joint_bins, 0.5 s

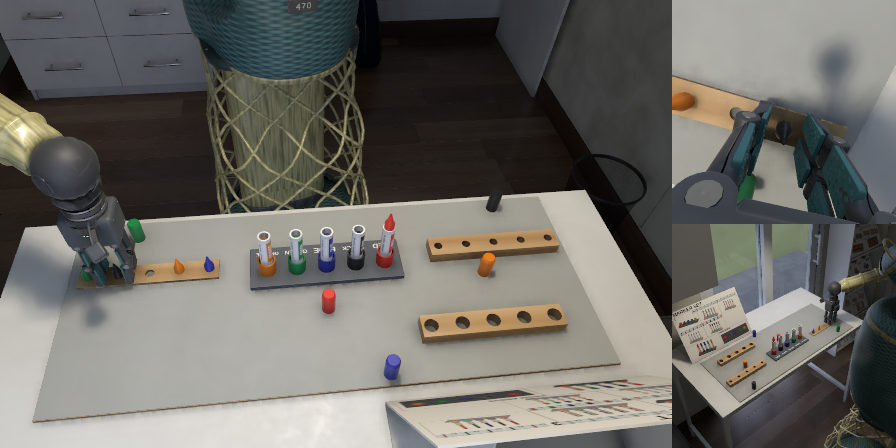R joints 109 81 54 124 83 74 -125, 548 -441 37, 1 0 -100, -20 -98 0, 35. Torso joints 661. Camera 1171 -267 781, -61 22 -76, 32 95 2

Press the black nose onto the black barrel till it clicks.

128 128 127 127 128 127 128 1 128
